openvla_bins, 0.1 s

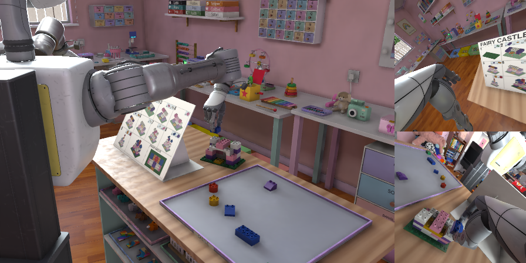R 76 -16 1453, 0 93 36, -57 30 -77, 13, tips 15 31 133, 17 71 135, 7 48 68, -11 46 61. L -464 -179 1358, 0 93 36, -10 35 -93, 104, tips 9 10 133, 25 -112 135, 6 -113 135, -11 -113 131. Base. Camera 634, 0 -93 -36

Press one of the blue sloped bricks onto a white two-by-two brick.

128 128 128 128 128 128 0 128 128 128 128 128 128 128 128 128 128 128 128 128 128 128 128 128 128 255 128 128 128 128 128 128 128 128 128 128 128 128 128 128 128
